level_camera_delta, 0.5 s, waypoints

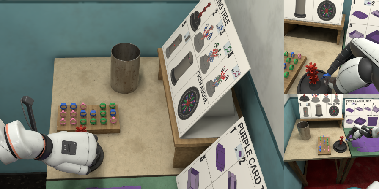R -110 1055 862, 2 85 53, 100 -2 -1, 0, tips 21 53 176, 23 79 178, 9 65 89, -14 61 79, -31 59 72. Base. Camera 1157, 4 69 72, 100 -6 0

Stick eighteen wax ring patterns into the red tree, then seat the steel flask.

R499509507t501510497i502491497m500499500r500500500l501500501 B500500500
